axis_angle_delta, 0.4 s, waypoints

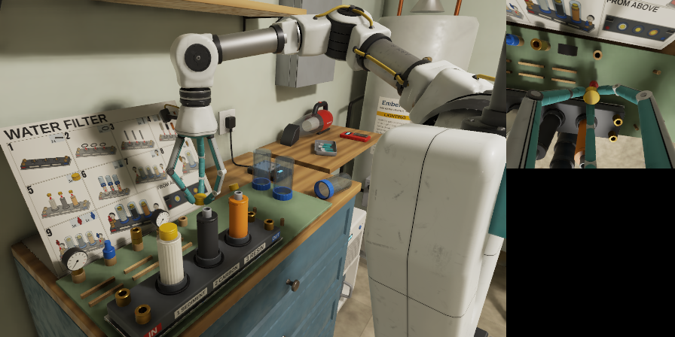R 487 2 108, 1 0 -100, -22 -98 0, 22, tips 0 -16 199, 16 10 199, -16 9 199. Base. Camera -37 363 433, 66 -65 -38, -70 -71 2

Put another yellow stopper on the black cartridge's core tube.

position: -7.7 4.3 6.0; rotation: -0.06 1.00 -0.02 0.4; gripper: 0.8; thumb: 0.0 0.9 -0.3; index: -1.4 -0.9 -0.5; middle: 1.4 -0.8 -0.5
base: 0.0 0.0 0.0
